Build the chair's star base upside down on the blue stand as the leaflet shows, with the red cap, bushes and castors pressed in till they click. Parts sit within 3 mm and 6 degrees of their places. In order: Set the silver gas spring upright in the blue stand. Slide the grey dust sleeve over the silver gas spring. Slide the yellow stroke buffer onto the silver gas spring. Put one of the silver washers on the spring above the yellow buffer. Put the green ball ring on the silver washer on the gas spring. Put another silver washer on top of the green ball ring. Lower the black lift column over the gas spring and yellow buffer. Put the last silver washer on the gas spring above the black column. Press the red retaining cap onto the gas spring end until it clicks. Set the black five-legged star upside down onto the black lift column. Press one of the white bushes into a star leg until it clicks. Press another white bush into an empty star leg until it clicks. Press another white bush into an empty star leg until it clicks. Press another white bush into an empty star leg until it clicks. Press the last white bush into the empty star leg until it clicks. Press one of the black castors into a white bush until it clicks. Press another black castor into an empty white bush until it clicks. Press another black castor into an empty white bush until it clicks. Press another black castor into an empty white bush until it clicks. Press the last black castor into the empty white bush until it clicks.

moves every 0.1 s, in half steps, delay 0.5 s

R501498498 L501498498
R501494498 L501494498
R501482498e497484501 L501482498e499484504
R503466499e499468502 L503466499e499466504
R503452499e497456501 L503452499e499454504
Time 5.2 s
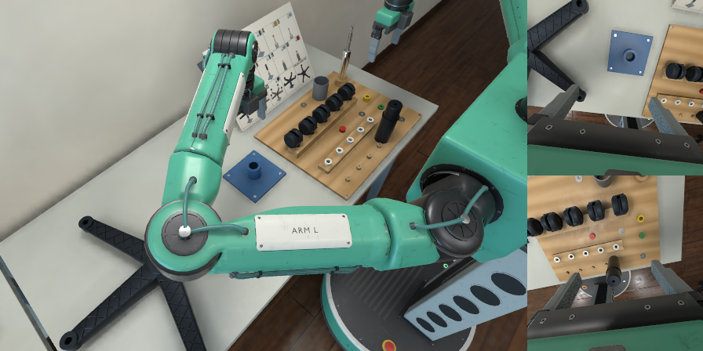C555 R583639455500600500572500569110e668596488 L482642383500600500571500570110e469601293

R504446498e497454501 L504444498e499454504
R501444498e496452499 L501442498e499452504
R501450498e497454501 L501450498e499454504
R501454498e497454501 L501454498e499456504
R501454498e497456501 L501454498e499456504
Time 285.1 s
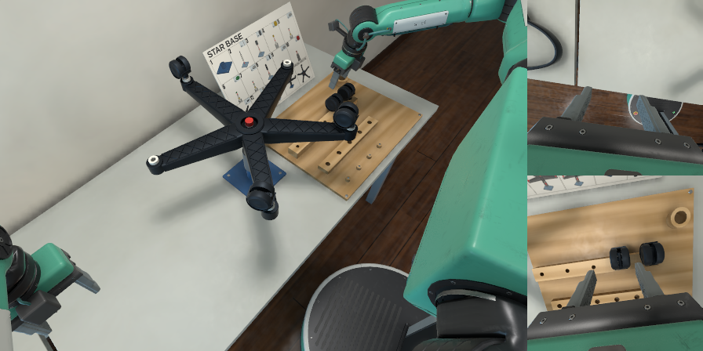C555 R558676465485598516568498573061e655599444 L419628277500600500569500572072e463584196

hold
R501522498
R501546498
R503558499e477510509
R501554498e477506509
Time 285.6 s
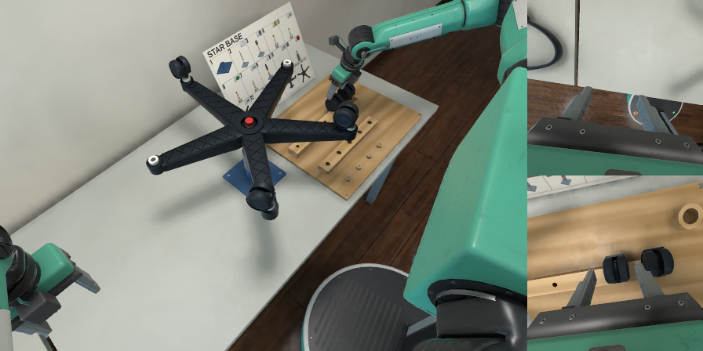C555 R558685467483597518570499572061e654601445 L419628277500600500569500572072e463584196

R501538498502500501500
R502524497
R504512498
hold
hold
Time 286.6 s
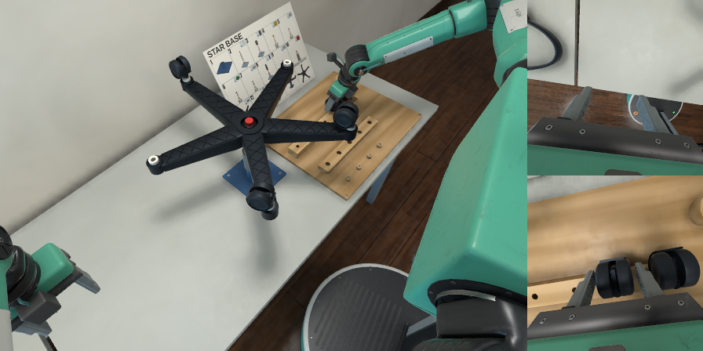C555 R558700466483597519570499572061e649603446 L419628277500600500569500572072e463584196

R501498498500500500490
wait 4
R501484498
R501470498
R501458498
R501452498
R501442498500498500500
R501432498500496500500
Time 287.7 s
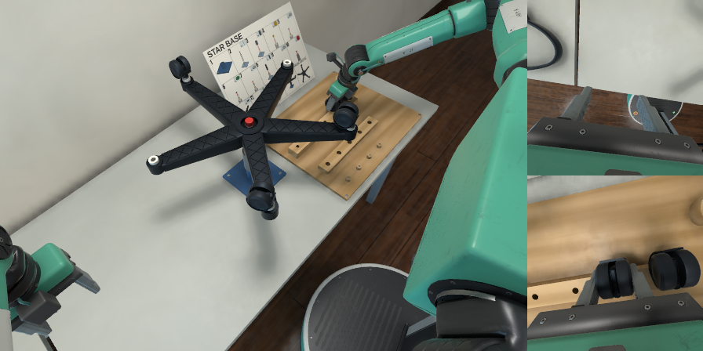C555 R558700466483597519570499572043e649603446 L419628277500600500569500572072e463584196

R501414498500494500500
R501396498502494501500
R501386498502494501500
R498386496500492500500
R488390489500492500500
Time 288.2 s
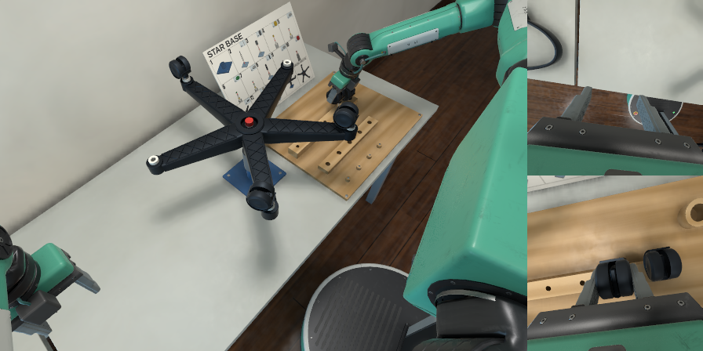C555 R558687466483597518569499572043e654600445 L419628277500600500569500572072e463584196

R476392482500492500500
R461404469500492500500
R446414459500492500500
R431432449502492501500e432488527 Le498502503
R421448442501492503500
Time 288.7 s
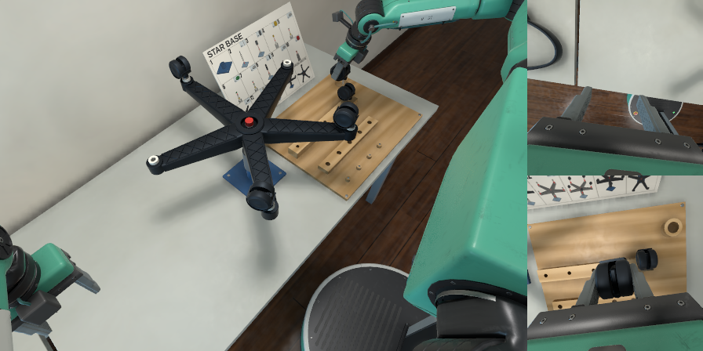C555 R557660466481597518564499577043e659596442 L419628277500600500569500572072e463584196

R415466436501492503500
R412482434500492500500
R412488434500492500500
R410490433500492500500e395490514
R410490433501494503500 Le498498503
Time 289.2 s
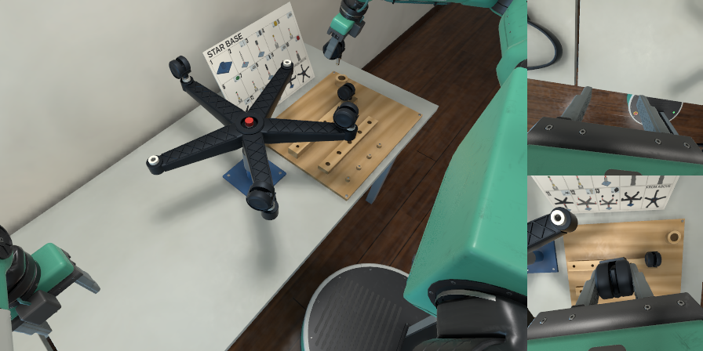C555 R546639458480596517559499581043e649595447 L419628277500600500569500572072e463584196

R410490433501492503500
R414492435501492503500
R412494434502492501500
R412490434502492501500
R410490433500492500500
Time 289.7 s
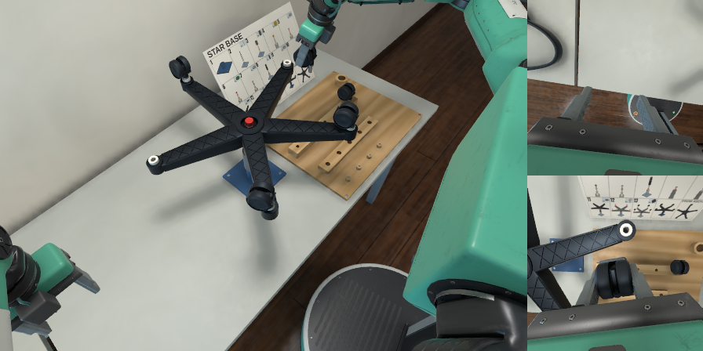C555 R522634441478596515553499585043e624593452 L418628277500600500569500572072e463585196

R412490434499492502500
R412490434501492503500
R414490435501492503500
R414490435501492503500
R412490434501492503500
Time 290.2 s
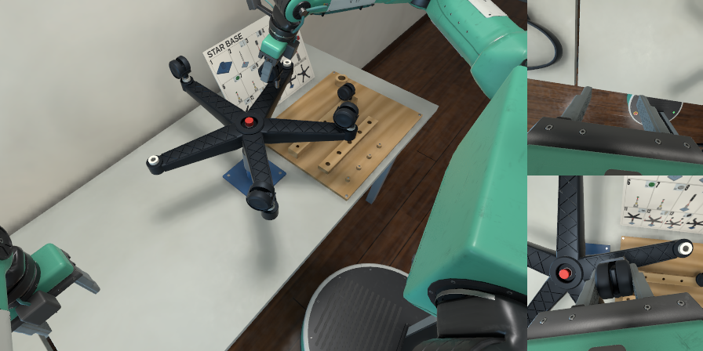C555 R495632422476596514547499588043e590590449 L418628277500600500569500572072e463584196

R412490434502492501500
R414490435502494501500
R414490435501494503500
R412490437501492503500
R411492436499492502500
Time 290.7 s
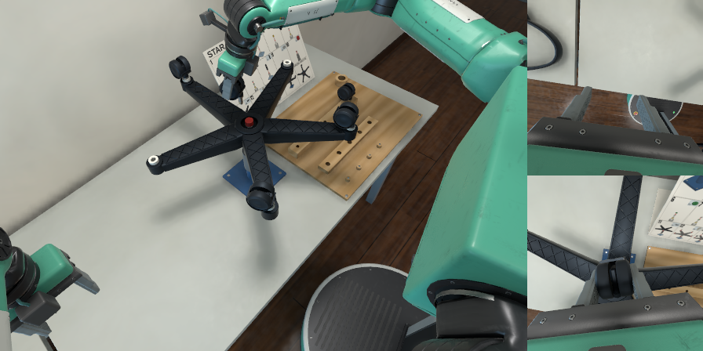C555 R471630404474596512540499592043e564588438 L418628277500600500569500572072e463584196

R412494437499492502500
R414496435501492503500
R417504440501492503500
R424512444501492503500
R450524464
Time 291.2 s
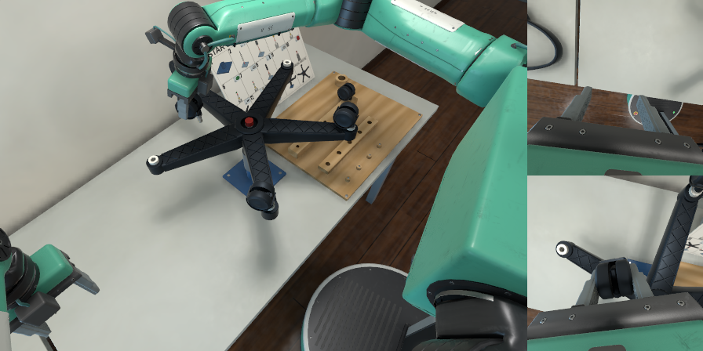C555 R446628387474596511534499594043e541586420 L418628276500600500569500572072e463584196

R477528484501498503500
R496520499
hold
hold
hold
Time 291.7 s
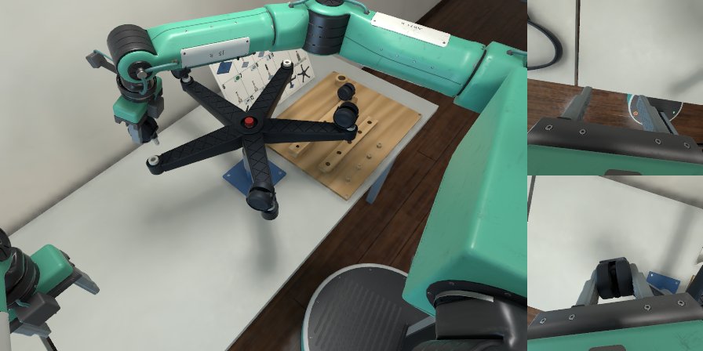C555 R424630370473596509527499596043e526587397 L418628276500600500569500572072e463584196

hold
hold
hold
R506498502
R506498502
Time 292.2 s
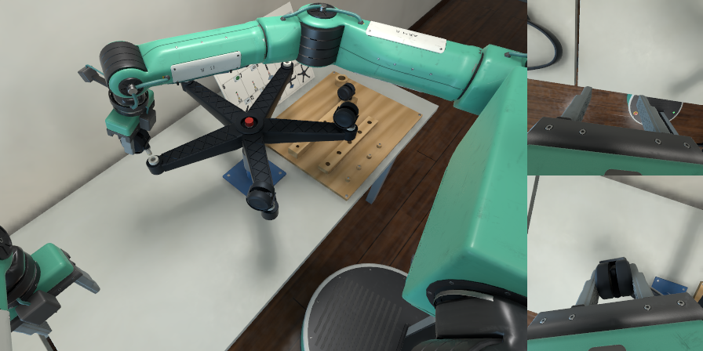C555 R422634370472596508527499596043e525589396 L418628277500600500569500572072e463584196

hold
hold
R504500501501500498500
R506506499
R504512498499500497500
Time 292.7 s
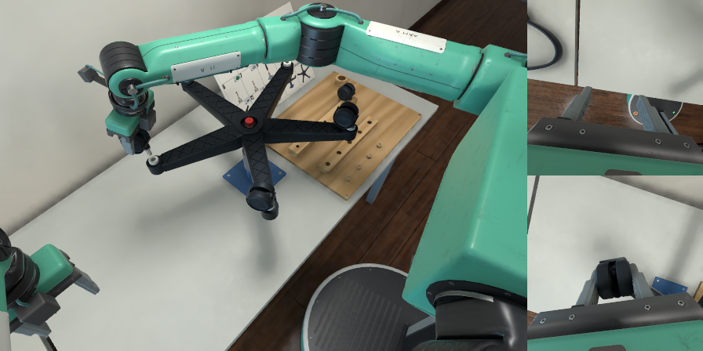C555 R422634369472596509527499596043e525589397 L418628277500600500569500572072e463584196

R503516499
R504520501
R504524501
R503526499
R503526499501500498500
R499526497503500495500
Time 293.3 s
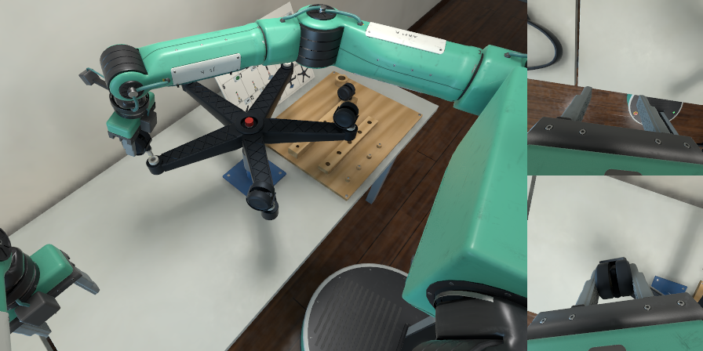C555 R423636369473596509527499596043e525589396 L418628276500600500569500572072e463584196

R497526498504500493500
R496528495504500493500
R497530498504500493500
R500542500
R504548501502500497500
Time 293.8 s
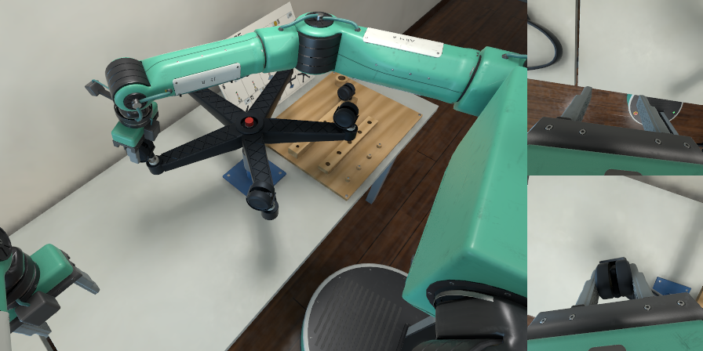C555 R422643369474596509527498596043e525593396 L418628277500600500569500572072e463584196

R508544503
hold
R506538509
R506532509
R508508510499502502500
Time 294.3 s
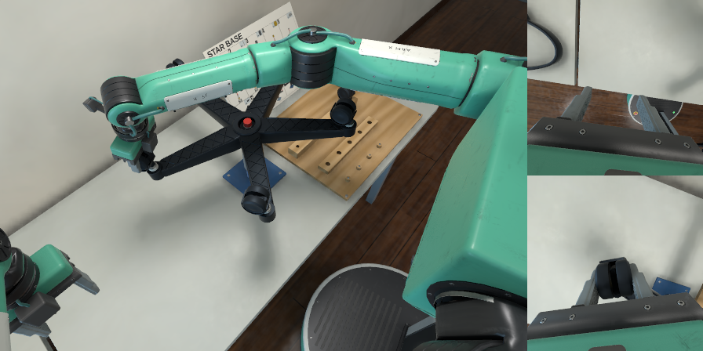C555 R421651368479597512526494596043e521596388 L419628276500600500569500572072e463584196

R511480509497502505500
R514464512493502510500
R518454509493500514500
R523448508493500514500
R523448508492500512500
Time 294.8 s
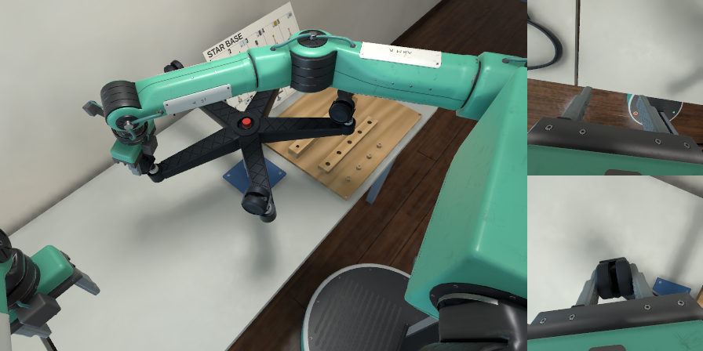C555 R421651367480597512526493596043e521596388 L419628276500600500569500572072e463584196

R517456507494500508500
R514468504497500505500
R511480502
hold
R506492502
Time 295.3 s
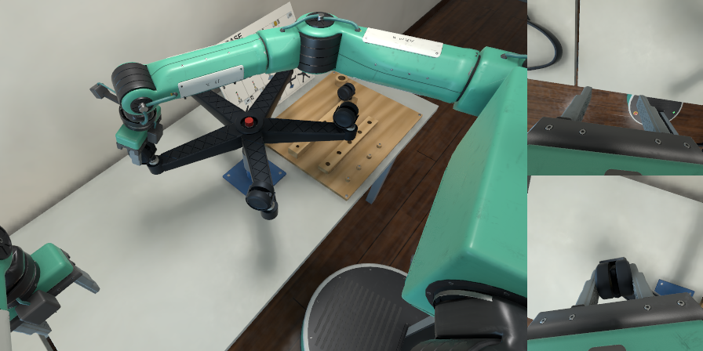C555 R423644370470595508527501596043e527594400 L418628277500600500569500572072e463584196

hold
R504496501502500494500
R501508498504500491500
R497524493506498484500
R494532494507500483500
R494530494507500483513
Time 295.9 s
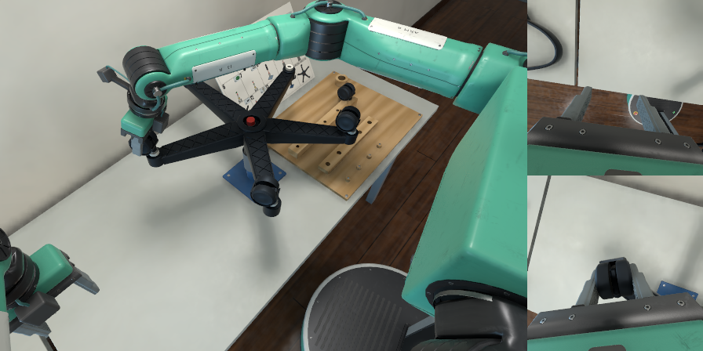C555 R425638371463593504527506596043e530592406 L418628277500600500569500572072e463584196

R499516497
hold
hold
R506494502
R503472499
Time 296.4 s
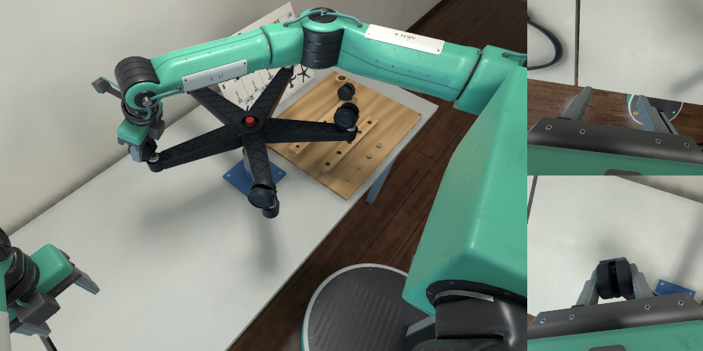C555 R423644370472596507527501596054e526593398 L418628276500600500569500572072e463584196

R503444499
R507426504
R518424512500502500505
R544444532499504497500
R571468552498506496500
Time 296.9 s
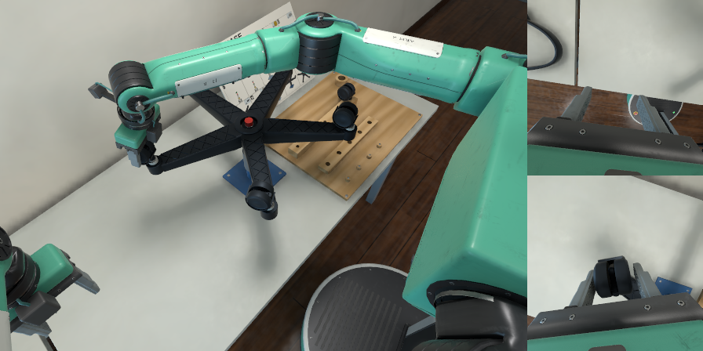C555 R423643370474596508527499596056e525592396 L418628277500600500569500572072e463584196

R588488566498508496500
R593502569498508496500e562514587
R593510567498508496500
R593516567498508496500
R594516568498508496500
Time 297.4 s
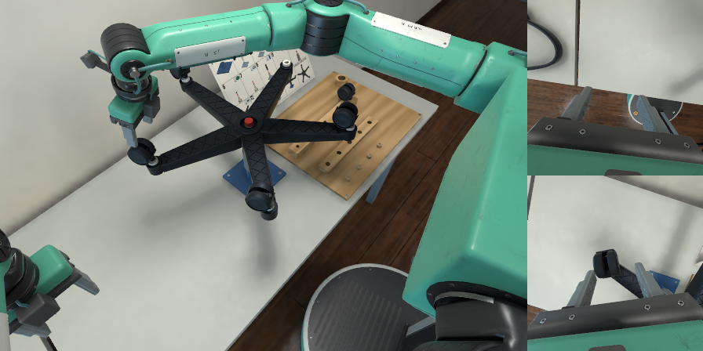C555 R429628374475597509529499596061e528585400 L418628276500600500569500572072e463584196

R594518568497508493500
R594518568497508493500
R593518567498508496500
R593516569498508496500
R593516567498508496500
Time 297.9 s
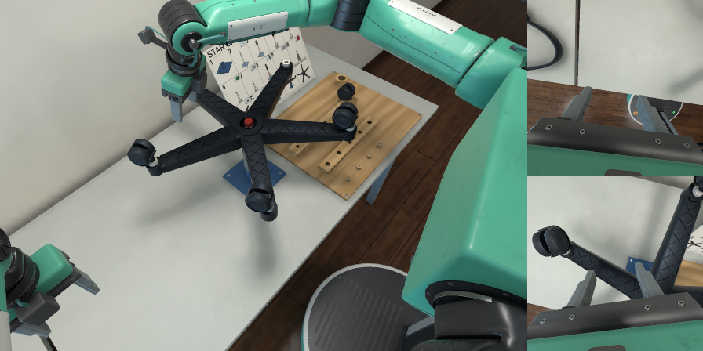C555 R454629393478597509536500593061e549587428 L418628276500600500569500572072e463585196

R593516567498508496500
R591516566498508496500
R591516568499508494500
R593516567499508494500
R593514567498508496500
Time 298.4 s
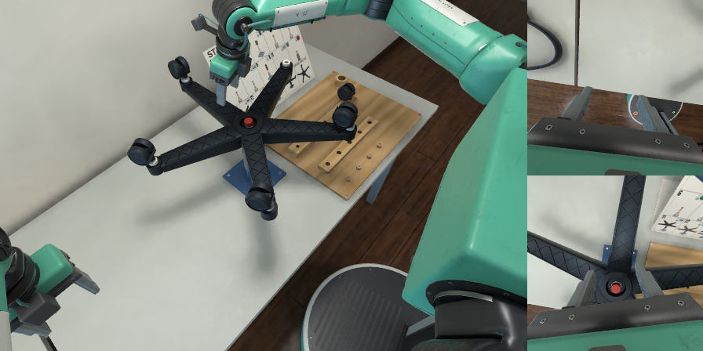C555 R476634409482598508542500591061e568590440 L418628277500600500569500572072e463585196

R591514566498508496500
R591516566498508496500
R593516567498506496500
R588514566498506496500e585502502
R589514564499508494500e583498498
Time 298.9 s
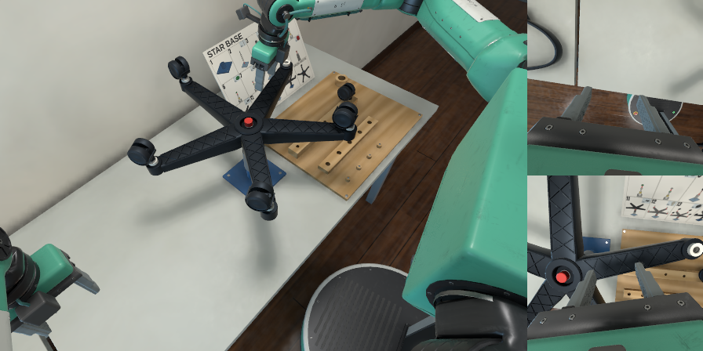C555 R502639429486599508549500587061e598594451 L418628277500600500569500572072e463585196

R591516566499508494500
R589516564498508496500
R589516564498508496500
R589516564498508496500
R589518564498508496500
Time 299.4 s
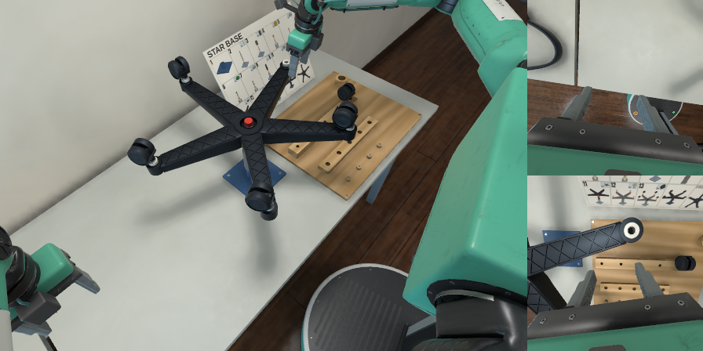C555 R526643446490599507555499584061e623595452 L419628277500600500569500572072e463585196

R588522563499508497500
R583534560499508497500
R578548557498508496500
R569568548499508494500
R558582539499508494500
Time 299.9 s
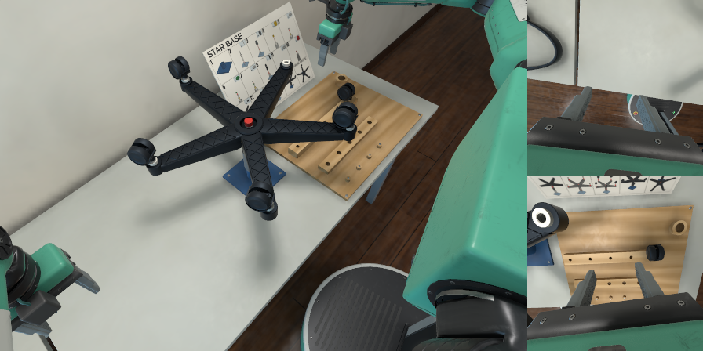C555 R547647462494600505560499580061e641596449 L419628277500600500569500572072e463585196

R543594526499508497500
R528596516499506497500
R516580508499506497500
R506558502
R501530498
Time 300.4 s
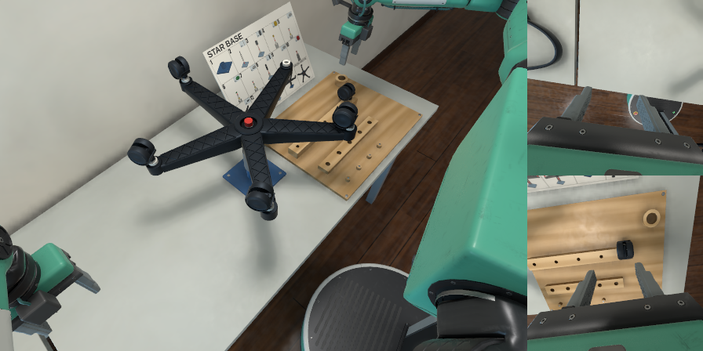C555 R569663478499600504566498575061e656597444 L419628277500600500569500572072e463585196

hold
R501496498
hold
hold
hold
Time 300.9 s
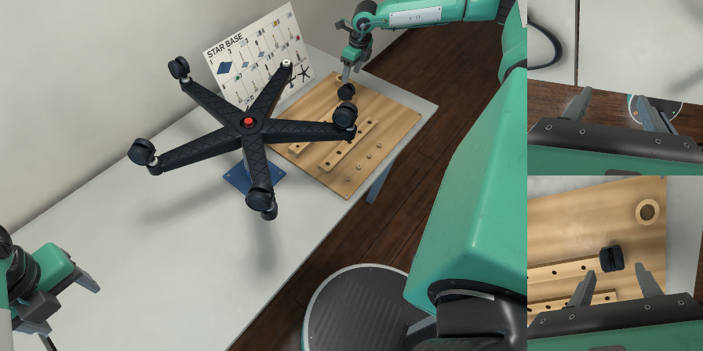C555 R573682480500600503569498572061e655600444 L419628277500600500569500572072e463585196

R499498497
R498498496
hold
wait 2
R501526496
R499556494499500502500e483506508
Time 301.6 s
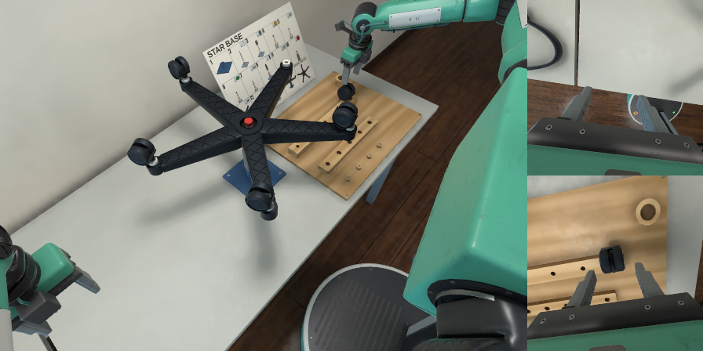C555 R573682480500600503569498572061e655600444 L419628277500600500569500572072e463585196

R499572494e477508509
R497566498501500503500
R499554497
R502534497
hold
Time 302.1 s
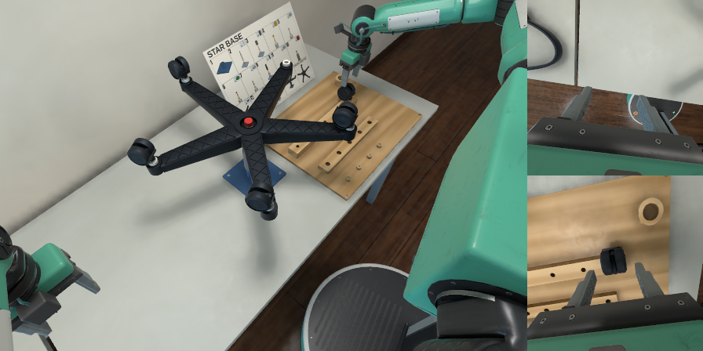C555 R572688479500600503569498572061e653601445 L419628277500600500569500572072e463585196

R503502499
hold
R501498498500500500460
R501498498500500500460
R501498498500500500460
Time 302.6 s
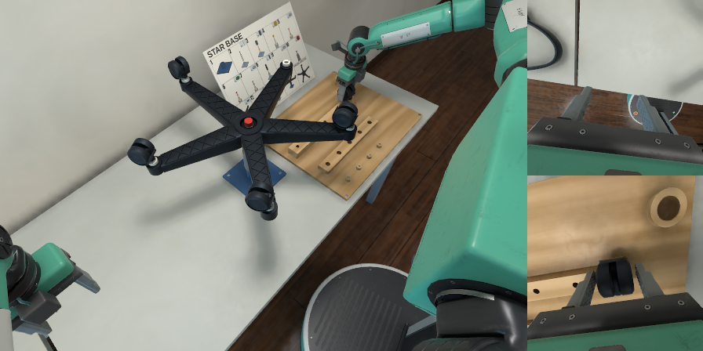C555 R572700479499600503569499572061e650603446 L419628277500600500569500572072e463585196

R501498498500500500490
R501498498500500500490
R501498498500500500490
hold
hold
hold
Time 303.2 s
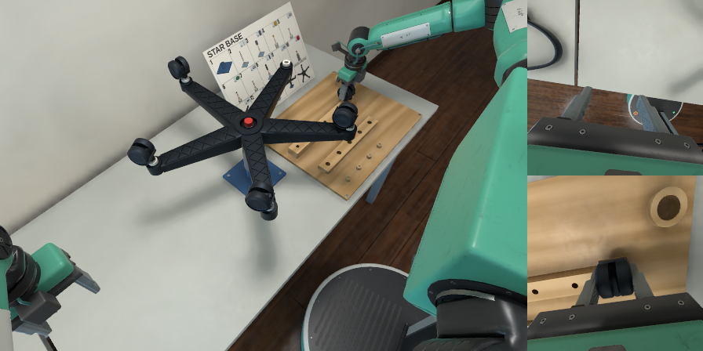C555 R572700479499600503569499572043e649603446 L419628277500600500569500572072e463585196

hold
R501484498
R501472498
R501458498
R499452497
R497440498
R491430496
R474414492501500503500
R455404484
R441404480502500501500
R431414478502500501500
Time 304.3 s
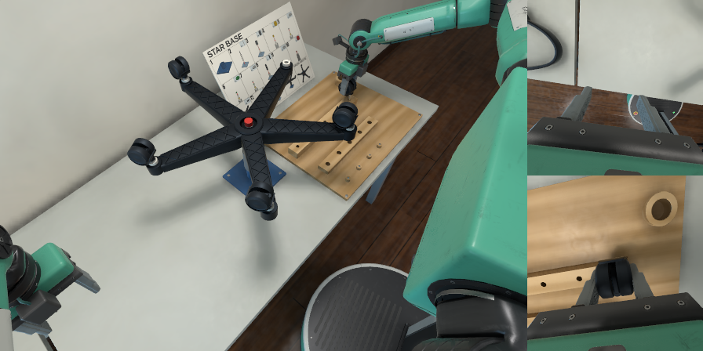C555 R572691479499600503569499572043e653601445 L419628277500600500569500572072e463585196

R422420477
R418424474501500503500e435490522
R417426473e429488520
R417426473501500503500e427484519
R415428472502500501500e420484516
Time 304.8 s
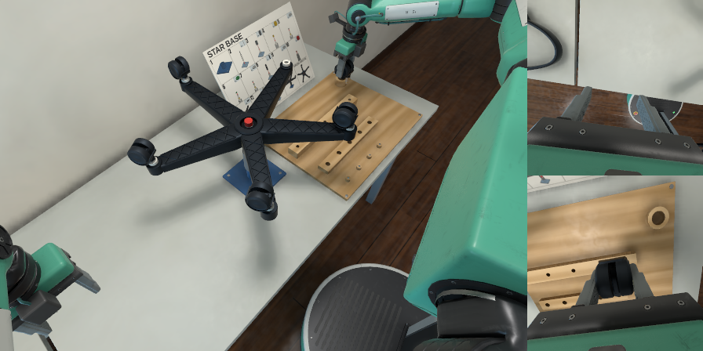C555 R561668476497600504569499572043e649599447 L419628277500600500569500572072e463585196

R414428471503500502500
R414430471
R415434472501500503500
R418444474501500503500
R426460477
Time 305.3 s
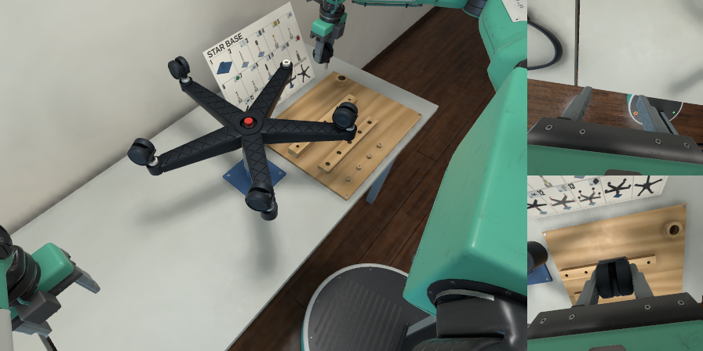C555 R539649470496600504570500572043e631596451 L419628277500600500569500572072e463585196

R451486484
R477510492
R495516497
R501506498501500503500
hold
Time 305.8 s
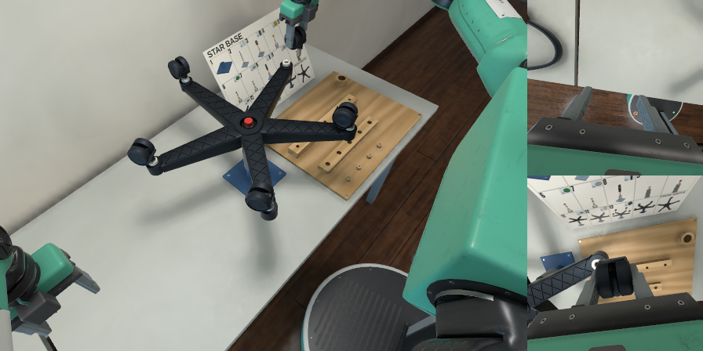C555 R516633463494600505570500572043e609591452 L418628277500600500569500572072e463585196

hold
hold
hold
R503498499
R504498501
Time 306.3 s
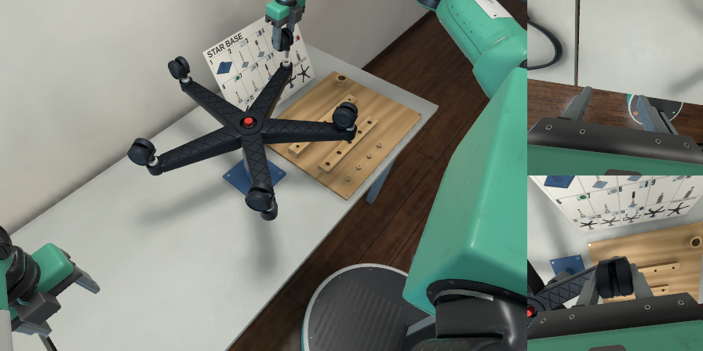C555 R511634461493600506570501572043e607592452 L419628277500600500569500572072e463585196

hold
hold
hold
R501502496501500498500
R499506494499500497500
R499510494
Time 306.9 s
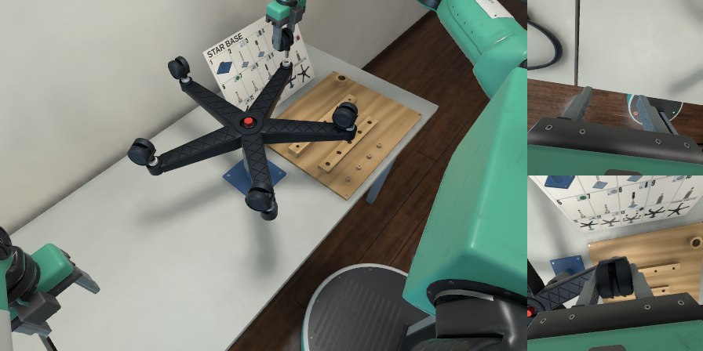C555 R511634462493600506570501572043e607592452 L419628277500600500569500572072e463585196

R501512498
R503516499
R503520499
R503526499499500502500
R503528502
R504528505496500502500
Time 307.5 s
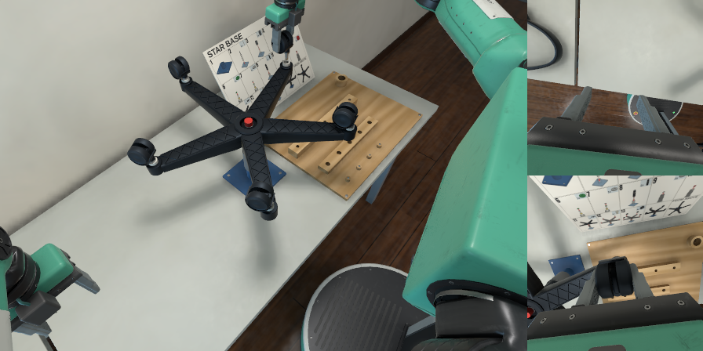C555 R511637461494600505570500572043e606593452 L418628277500600500569500572072e463585196

R507528507493500503500
R508528510493500503500
R506532509493500503500
R504542505495500504500
R503546499496500502500
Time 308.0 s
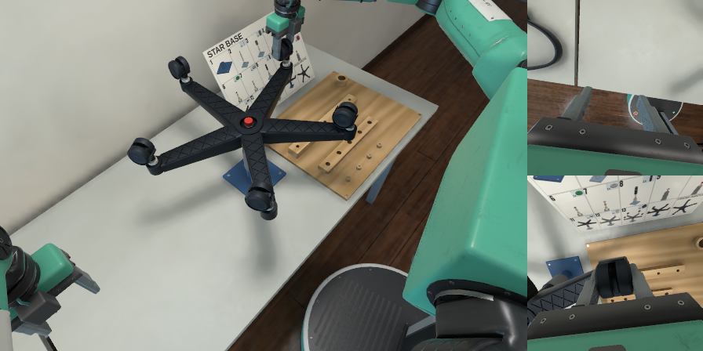C555 R511643461494600504570501572043e607595452 L418628277500600500569500572072e463585196

R501538496
R501536496
hold
R499530494
R500506493504500498500
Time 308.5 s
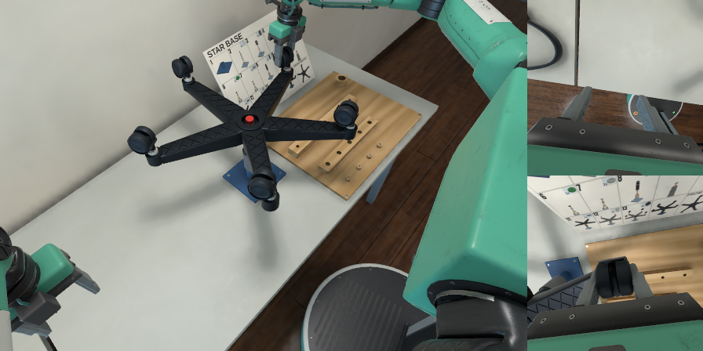C555 R512651464491600498570508571043e609599452 L419627277500600500569500572072e463585196

R499482490508500496500
R496466488513500494500e483476501
R495456482517500492500
R494452477517500492500
R493452478514500493500
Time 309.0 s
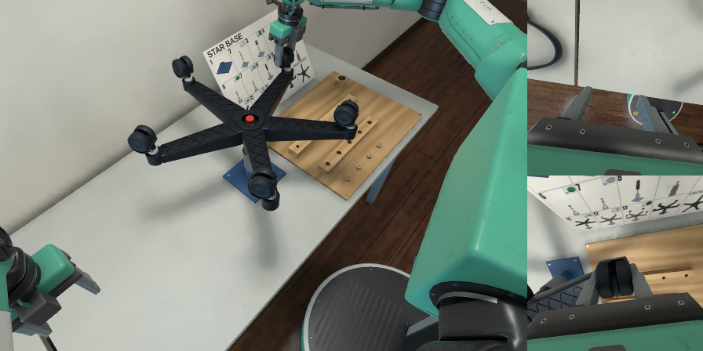C555 R512651464491600498570508571043e609599452 L419628277500600500569500572072e463585196

R494458487511500495500
R497470491507500497500
R500482493
hold
hold
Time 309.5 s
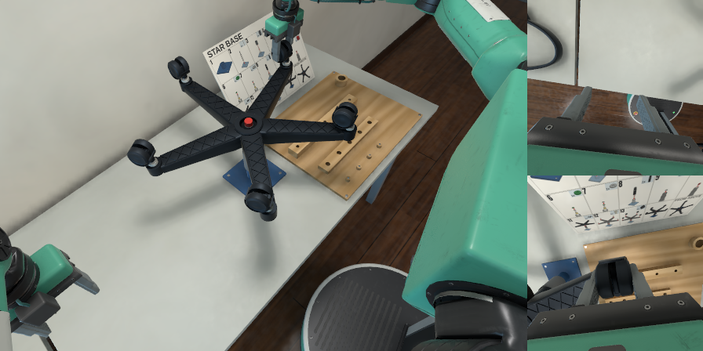C555 R510641460497599511570494572043e604593452 L418628276500600500569500573072e463585196

R505508503493500503500
R507524507488500507500
R509532511486502507500
R508528510487502506513
R506516506
R503506499496500502500
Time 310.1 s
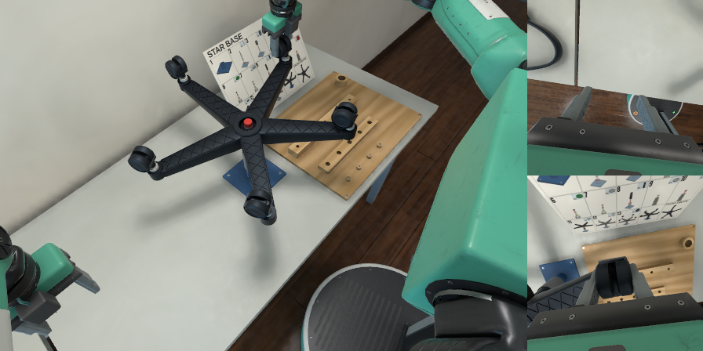C555 R510638459499599515569490571043e603592452 L418628277500600500569500572072e463585196

hold
R502496497
R502478497
R504456498
R506430494
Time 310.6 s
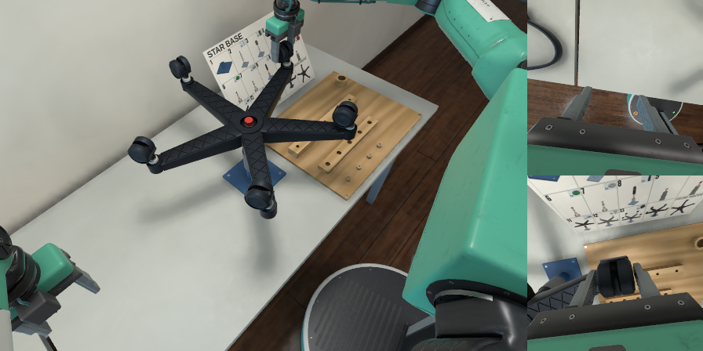C555 R511644461495600506570499571056e606595452 L419628277500600500569500572072e463585196

R510414492
R517410485
R523412477
R533422469
R540434462e520472499
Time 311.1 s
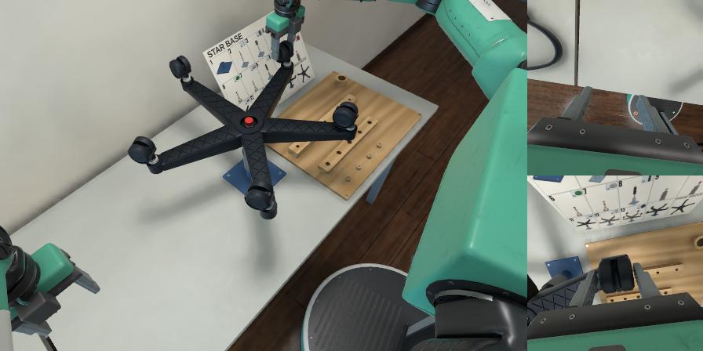C555 R511638461495600506570500571056e607593452 L418628277500600500569500572072e463585196

R538458465
R529474471
R517490485
hold
hold
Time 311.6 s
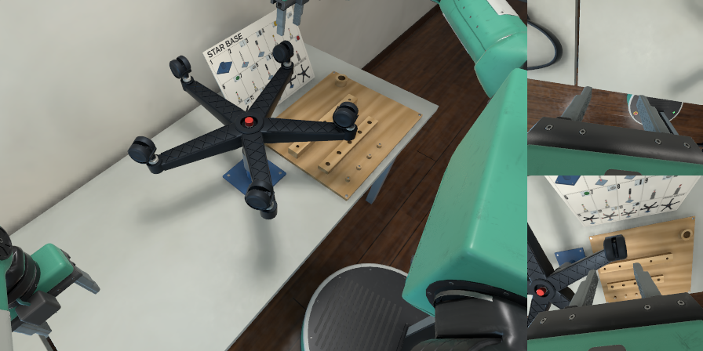C555 R517616455494600506570500571056e610585452 L418628277500600500569500572072e463585196

hold
R511502476498496499505
R523506451497494498500
R534510427496490495500
R541512410496488495500
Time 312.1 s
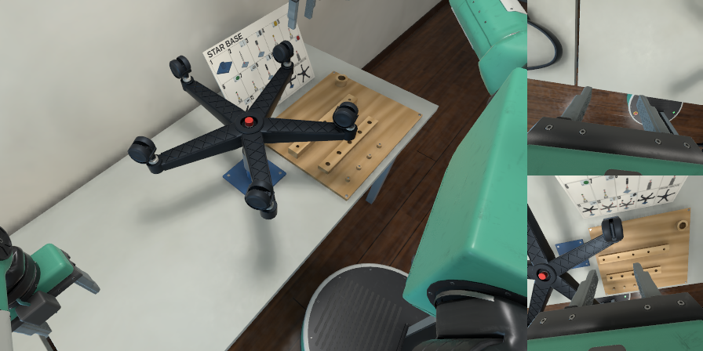C555 R521612450494600506570500571056e613584452 L418628277500600500569500572072e463585196

R544514402497486493500
R545514400496486492500
R545516400493486493500e503496499
R546516399494486494500
R546518399494486494500
